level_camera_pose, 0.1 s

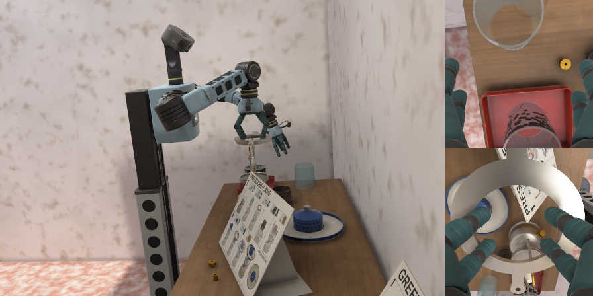R 80 263 1356, 0 100 0, -99 0 14, 51, tips 19 -35 131, 19 32 131, -19 31 131, -19 -33 131. L 268 473 1981, 32 94 -9, -26 -1 -97, 112, tips 18 66 131, 19 -66 131, -19 -66 131, -19 66 131. Base. Camera 1414, -2 21 98, 100 9 0
R520566589500600500401500514051t500500500i500500500m500500500r500500500 L567618745532594491474499403112t500500500i500500500m500500500r500500500 B500500500

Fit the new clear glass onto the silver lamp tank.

R520566589500600500401499514111t507465494i500548489m500548489r500454489 L585620743534594499496500400112m500499500
